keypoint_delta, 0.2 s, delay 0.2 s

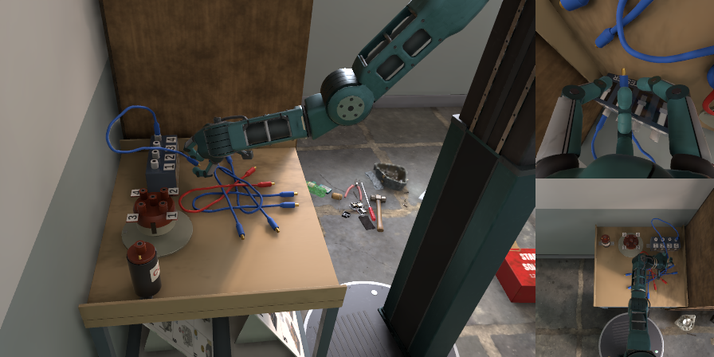R -155 650 902, -53 74 41, -50 11 -86, 33, tips 0 -31 156, 26 15 153, 12 -7 130. Base. Camera 705, 3 62 79, 100 -5 0

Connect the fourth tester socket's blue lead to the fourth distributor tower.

R493504503497500496501499503t500501500i500500500m500500500
